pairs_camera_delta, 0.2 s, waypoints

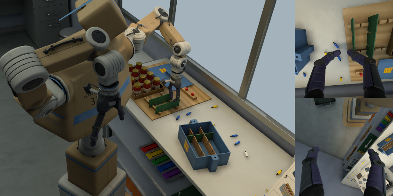R -123 97 1051, -7 80 60, 53 -48 70, 126, tips 0 -74 146, 0 74 147. L 144 0 1856, -6 80 59, -45 -55 70, 16, tips 0 17 146, 0 -16 147. Base. Camera 1222, 7 -80 -59

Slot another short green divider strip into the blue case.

R: position x=+0 y=+0 z=+0 rotation rx=+0.0 ry=+0.1 rz=+0.0 | L: position x=-28 y=-28 z=+38 rotation rx=+0.5 ry=-2.7 rz=-1.8 thumb thumb_x=+0 thumb_y=+0 thumb_z=+0 index index_x=+0 index_y=+0 index_z=+0 | base forward=+0 left=+0 turn_left=+0.0
